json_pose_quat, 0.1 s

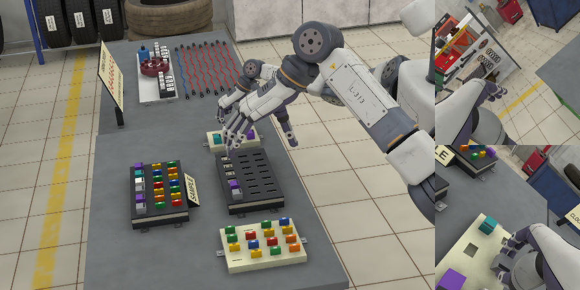R 549 -674 907, 0 0 -100, 99 12 0, 23, tips 15 27 124, 23 65 125, 6 65 125, -10 40 63, -21 39 56. L 501 303 1366, 0 0 -100, -100 0 0, 96, tips 15 12 123, 21 -106 124, 4 -106 125, -13 -107 122, -28 -104 102. Base. Camera 563 1287 1922, 2 -87 -49, -100 2 -8
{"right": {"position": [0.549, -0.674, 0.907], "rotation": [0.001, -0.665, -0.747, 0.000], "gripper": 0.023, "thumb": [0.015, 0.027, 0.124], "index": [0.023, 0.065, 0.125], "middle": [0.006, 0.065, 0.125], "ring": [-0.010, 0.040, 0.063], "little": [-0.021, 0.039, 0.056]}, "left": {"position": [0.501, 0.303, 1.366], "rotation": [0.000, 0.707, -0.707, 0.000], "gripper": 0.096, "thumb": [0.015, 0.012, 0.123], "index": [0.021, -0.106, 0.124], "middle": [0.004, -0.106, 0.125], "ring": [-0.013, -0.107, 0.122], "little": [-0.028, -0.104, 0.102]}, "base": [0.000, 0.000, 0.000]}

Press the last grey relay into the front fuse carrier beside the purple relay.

{"right": {"position": [0.549, -0.668, 0.943], "gripper": 0.008, "thumb": [0.017, 0.048, 0.118], "index": [0.022, 0.053, 0.122], "middle": [0.006, 0.055, 0.122], "ring": [-0.010, 0.040, 0.061], "little": [-0.020, 0.040, 0.055]}}
